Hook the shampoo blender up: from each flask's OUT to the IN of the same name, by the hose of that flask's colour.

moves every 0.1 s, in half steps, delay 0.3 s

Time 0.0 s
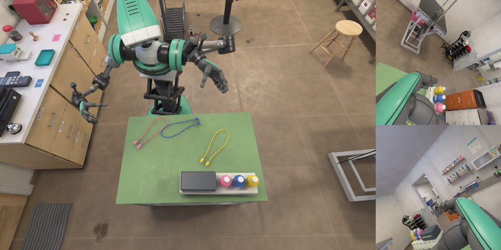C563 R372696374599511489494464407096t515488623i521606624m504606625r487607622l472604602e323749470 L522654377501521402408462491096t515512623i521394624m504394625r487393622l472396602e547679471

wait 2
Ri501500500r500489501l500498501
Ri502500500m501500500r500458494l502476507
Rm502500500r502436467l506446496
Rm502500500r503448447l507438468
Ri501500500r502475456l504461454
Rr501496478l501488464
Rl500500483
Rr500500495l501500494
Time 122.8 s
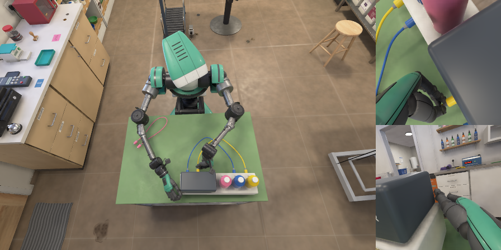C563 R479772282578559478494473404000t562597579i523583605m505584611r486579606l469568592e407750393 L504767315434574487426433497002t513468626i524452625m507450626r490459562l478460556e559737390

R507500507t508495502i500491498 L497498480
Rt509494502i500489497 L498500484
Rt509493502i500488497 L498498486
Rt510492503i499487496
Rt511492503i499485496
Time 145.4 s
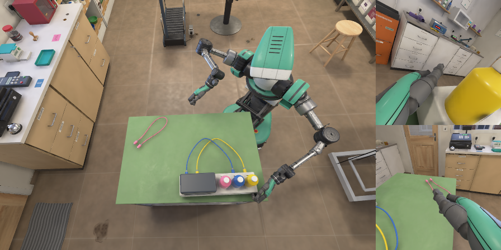C563 R506734402498581441400503507000t564595579i523580605m504584611r487579606l469568592e516714511 L574765282409540510511500599000t564405580i523427603m504419610r487429603l469431591e690747353

Li501492502r500490504
hold
R498500502 Lr500495501
R491504509 L510498497i500499500
R482508519500502502500 L520498495
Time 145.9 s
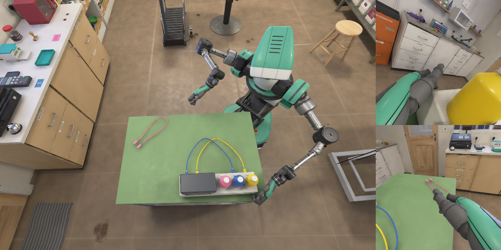C563 R506734402498581441400503507000t564595579i523580605m504584611r487579606l469568592e516714511 L575764281409540510510500599000t564405580i523421604m504416611r487425605l469431591e688747352

R470516534 L539494493
R460522546501504504500 L556488497500500498500
R452524551501504504500 L562476508501498490500
R452524551501504504500 L552464523502498482500
R452526551501504504500 L539454537503498475500
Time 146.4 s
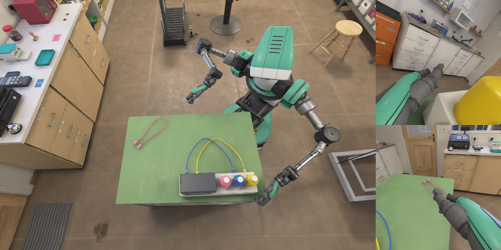C563 R502736407497581442400502508000t564595579i523580605m504584611r487579606l469568592e516716514 L580764279409540509510500599000t564405580i523420604m504416611r487422606l469431591e691747353

R450526551501504504500e513528551 L530450546506498469500
R450524551501504504500 L525448551505498465500
R452524551501504504500 L520450558505498463500
R452526551501504504500 L512460571505496463500
R454524547501504504500 L501466585505496463500
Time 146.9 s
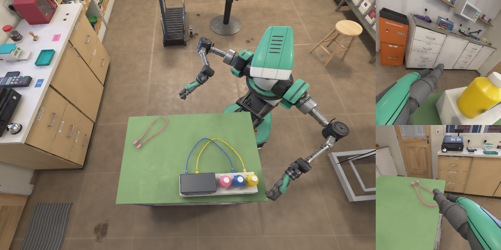C563 R489743420492581442401498511000t564595579i523580605m504584611r487579606l469568592e518725527 L592755287418557509507495600000t564405580i523420604m504416611r487422606l469431591e700742358

R463520539 L494470594505498463500e476482485
R473514528500502502500 L489472596505498465500
R486506514 L475480596505500475500
L460490594
L445498590502502500500
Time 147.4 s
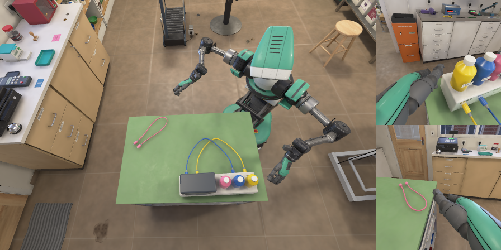C563 R478749431488581442401496514000t564595579i523580605m504584611r487579606l469568592e522732537 L595746307440580508500490600000t564404580i523420604m504416611r487422606l469431591e699738357

L435502589501502508500
L429508584499502510500
L426512579499502508500e449494481
L420520567
L419522559
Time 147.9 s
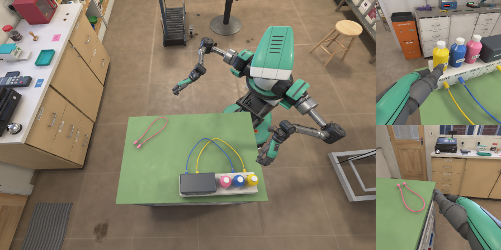C563 R477749432488581443401495515000t564595579i523580605m504584611r487579606l469568592e522733538 L583745330443582509500489599000t564405580i523420604m504416611r487422606l469431591e691737353

L431524546
L450516533
L474508518
hold
hold
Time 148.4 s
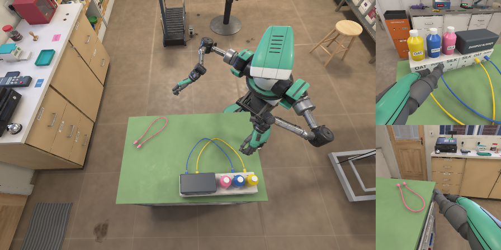C563 R477749432488581443401495515000t564595579i523580605m504584611r487579606l469568592e522733538 L564750345441580509501489599000t564405580i523420604m504416611r487422606l469431591e673736348

hold
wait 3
R498500502
hold
hold
hold
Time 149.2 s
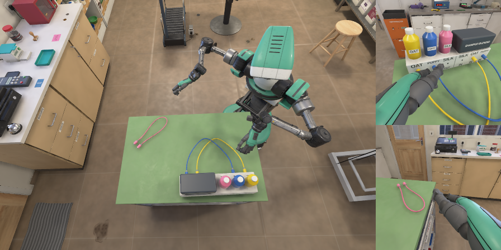C563 R477749432488581443401495515000t564595579i523580605m504584611r487579606l469568592e522733538 L562751346441580509501489599000t564405580i523420604m504416611r487422606l469431591e670737348

Lt502502502i500499503
Lt512522515i499494512m500497504r500505499l500501500
L500500500t506553534i500485519m501493508r500520491l501507497
Lt478581542i500482516m501487511r502533476l505521487
Lt446583531i501485508m502482510r503531465l509527475
Lt446560513i500493502r503518471l506522475
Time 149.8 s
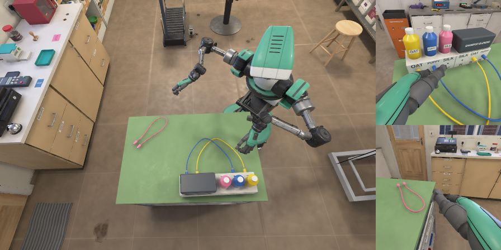C563 R476749433488581443401495515000t564595579i523580605m504584611r487579606l469568592e522733539 L562750346441580509501489599000t572415587i523415613m504414613r487424605l469432591e670737348

Lt465533499i500495500m501492503l506511482
Lr500502494l505502492
Lt495505498l502500496
Lt497502499
hold
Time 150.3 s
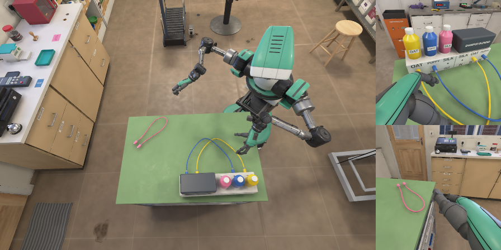C563 R476749432488581443401495515000t564595579i523580605m504584611r487579606l469568592e522733539 L562751346441580509501489599096t519509624i524395625m506394625r490459568l477461563e670737348

hold
R502496500 L500496500
R502482502498500500500e500494500 L502482502498500502500e496508503
R503462504e502482500 L503462504e491510507
R503446504498500502500e504464499 L504446503e488500514
R504440503e504456497 L504440503e484492516
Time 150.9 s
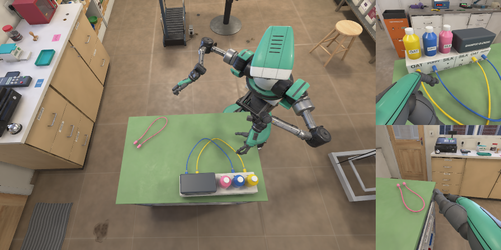C563 R477749432488581443401495515000t564595579i523580605m504584611r487579606l469568592e522733538 L562750346441580509501489599096t515512623i523396625m506394626r490460566l478461560e670737348

R502444502e501460496 L502446502e482492519
R500452500e501464494 L498454500e484490518
R498460498e503466494 L496460499e489488520
R498464498e503470494 L498464498e489490522
R498470498e503474492 L500470498e487496526
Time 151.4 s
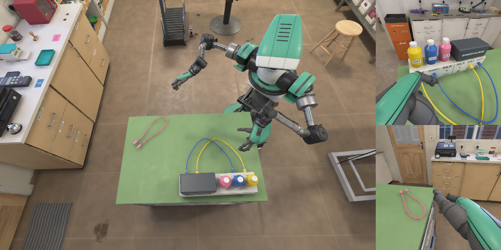C563 R477735433487580442401494514000t564595579i523580605m504584611r487579606l469568592e523725538 L563736347440580509501490599096t515512623i523396625m506394626r490460566l478461560e666737351

R498482498502500498500e503484492 L500484498e488506528
R498498498e501502492 L498500498502500498500e485520522
R500506498e499510494 Le487520510
hold
hold
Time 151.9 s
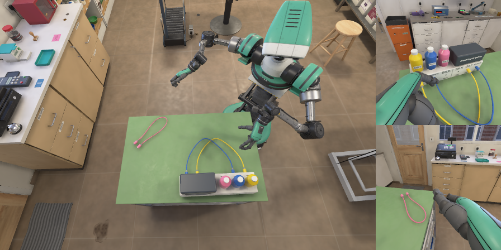C563 R477727433488581442401495514000t564595579i523580605m504584611r487579606l469568592e524718537 L563729346441580509501490599096t515512623i523396625m506394626r490460566l478461560e663735357

hold
hold
hold
hold
hold
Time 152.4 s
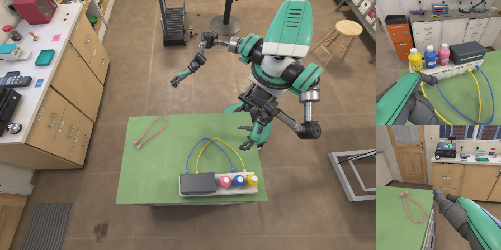C563 R477728432488581442401495514000t564595579i523580605m504584611r487579606l469568592e524719536 L562729346441580509501489599096t515512623i523396625m506394626r490460566l478461560e661737358

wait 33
B500499501
B500497506
B500492516
B501487529
B502481541
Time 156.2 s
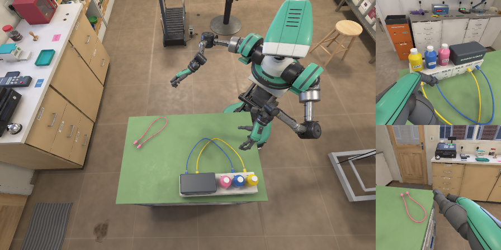C563 R477728432488581442401495514000t564595579i523580605m504584611r487579606l469568592e524719536 L562729346441580509501489599096t515512623i523396625m506394626r490460566l478461560e661737358

B502476551
B503472559
B503469567
B504466574
B504464580
